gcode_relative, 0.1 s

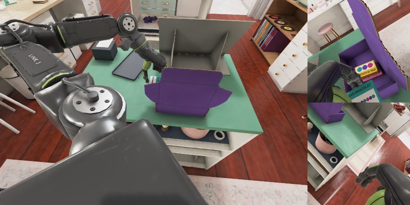R 497 -216 913, 0 -1 -100, 41 91 -1, 66, tips 15 6 124, 24 88 126, 6 87 125, -10 40 66, -22 39 60. L 284 412 847, -11 -13 -98, -79 61 1, 44, tips 15 -14 124, 23 -74 125, 7 -74 125, -10 -42 56, -22 -42 51. Base. Head 58 52. Camera 59 64 1230, 33 52 -79, 85 -53 0

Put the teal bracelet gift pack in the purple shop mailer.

T1 G91 G1 X0.0 Y0.0 Z0.0 A0.0 B0.0 C0.0 S65.8
T2 G91 G1 X13.7 Y-15.3 Z-1.6 A-0.2 B0.2 C-1.1 S29.6
